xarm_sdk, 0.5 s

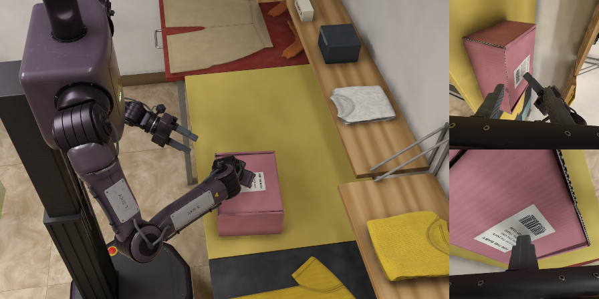R 457 -20 144, 30 45 -84, -82 57 1, 0. L 307 103 200, 83 -42 -37, 36 -10 93, 60. Base. Camera 272 -982 1397, 9 65 -75, 99 -14 -1
right.set_servo_cartesian([457.0, -20.2, 143.9, 179.3, 32.8, -124.8])
right.set_gripper_position(0)
left.set_servo_cartesian([307.1, 103.0, 199.5, 111.8, 4.2, 64.5])
left.set_gripper_position(461)
base.move(0.0, 0.0, 0.0)

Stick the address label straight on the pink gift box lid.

right.set_servo_cartesian([440.4, -18.8, 129.0, 179.3, 32.7, -124.8])
right.set_gripper_position(1)
left.set_servo_cartesian([307.7, 103.5, 199.0, 111.8, 4.2, 64.5])
base.move(0.0, -0.1, 0.0)
